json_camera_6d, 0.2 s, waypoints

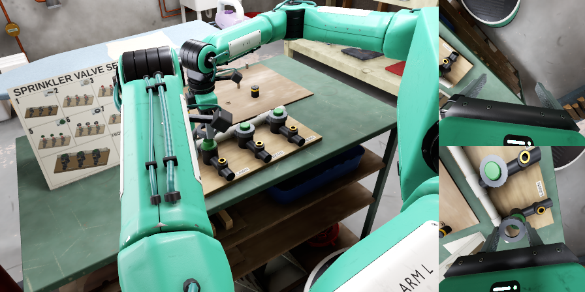R -34 -50 906, 8 79 61, 30 56 -77, 55. L -72 72 559, 9 79 61, -37 59 -72, 110. Base. Camera 629, -8 -79 -61
{"right": {"position": [-0.034, -0.050, 0.906], "rotation": [0.952, -0.239, 0.190, 0.296, 0.563, -0.771], "gripper": 0.055}, "left": {"position": [-0.072, 0.072, 0.559], "rotation": [0.926, 0.159, -0.342, -0.367, 0.590, -0.719], "gripper": 0.110}, "base": [0.000, 0.000, 0.000]}

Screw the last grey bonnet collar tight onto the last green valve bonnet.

{"right": {"position": [-0.032, -0.037, 0.898], "rotation": [0.919, -0.293, 0.263, 0.386, 0.537, -0.750], "gripper": 0.047}, "left": {"position": [-0.071, 0.072, 0.559], "rotation": [0.926, 0.160, -0.341, -0.367, 0.590, -0.719], "gripper": 0.110}, "base": [0.000, 0.000, 0.000]}
